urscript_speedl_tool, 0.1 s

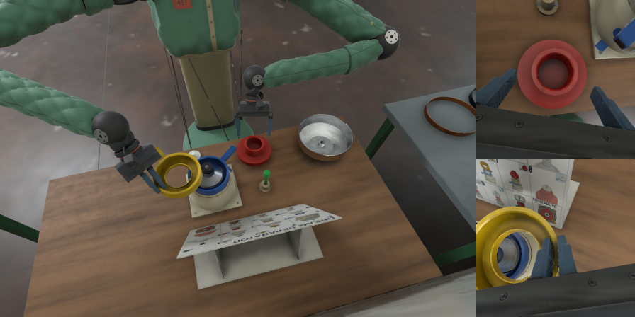R -257 657 332, 41 82 -40, -70 0 -72, 9. L 31 790 633, -2 87 -49, -100 0 3, 110. Camera 895, -3 84 54, 100 4 0

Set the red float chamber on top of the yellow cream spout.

speedl(in_tool([0.069, -0.181, 0.021, 0.37, 0.01, -0.60]), a=5) # right
rq_move(255) # right
speedl(in_tool([-0.002, -0.003, 0.003, 0.00, 0.00, 0.00]), a=5) # left
rq_move(0) # left
